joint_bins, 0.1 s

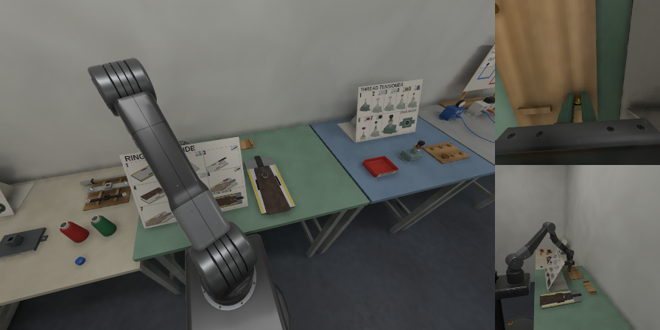R joints -25 57 77 0 46 113, 596 177 23, 0 0 -100, -100 -3 0, 11. Torso joints 529. Base. Head -14 47. Camera -90 -18 721, 66 -17 -73, -24 -97 0

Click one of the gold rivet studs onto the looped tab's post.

128 123 129 128 133 128 0 128 128 128 128 128 128
